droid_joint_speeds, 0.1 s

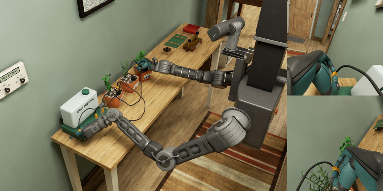R joints 47 22 -39 80 -8 -53 128, 796 -181 156, 80 48 -37, 51 -86 0, 2, tips 17 35 106, 18 58 108, 6 45 62, -10 44 56. L joints 41 19 -18 71 -24 -70 125, 769 413 91, 82 5 -57, 6 -100 0, 3, tips 16 -34 106, 18 -58 109, 7 -46 62, -10 -44 55. Torso joints 304. Base. Camera -135 1182 1239, 42 -66 -63, -85 -53 -2

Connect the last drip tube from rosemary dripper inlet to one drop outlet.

[-0.04, -0.12, 0.01, 0.01, -0.13, -0.02, 0.11, 1.00, 0.000, 0.000, 0.000, 0.000, 0.000, 0.000, 0.000, 0.000, 0.000, 0.000, 0.000, 0.000, 0.04, -0.09, -0.02, -0.08, -0.09, 0.05, 0.13, 1.00, 0.000, 0.000, 0.000, 0.000, 0.000, 0.000, 0.000, 0.000, 0.000, 0.000, 0.000, 0.000, 0.000, 0.000, 0.000, 0.00]
